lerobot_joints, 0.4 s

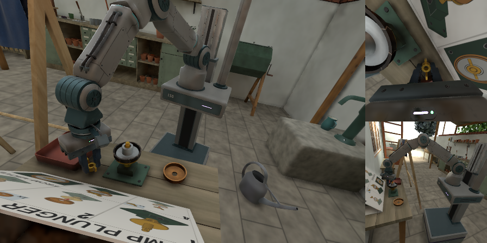R joints 17 59 14 76 -16 47 -72, 677 -91 26, 1 1 -100, 96 -28 1, 23. Torso joints 441. Base. Camera 929 217 424, -83 -21 -51, -34 93 17
{"j1.pos": 16.9, "j2.pos": 58.6, "j3.pos": 14.3, "j4.pos": 75.8, "j5.pos": -16.1, "j6.pos": 46.9, "j7.pos": -72.1, "grip.pos": 21, "t1.pos": 441.4, "forward.pos": 0.0, "left.pos": 0.0, "turn_left.pos": 0.0}

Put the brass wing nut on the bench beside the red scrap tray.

{"j1.pos": 16.8, "j2.pos": 59.8, "j3.pos": 14.0, "j4.pos": 75.7, "j5.pos": -16.3, "j6.pos": 45.7, "j7.pos": -71.9, "grip.pos": 38, "t1.pos": 441.4, "forward.pos": -0.1, "left.pos": 0.0, "turn_left.pos": 0.0}
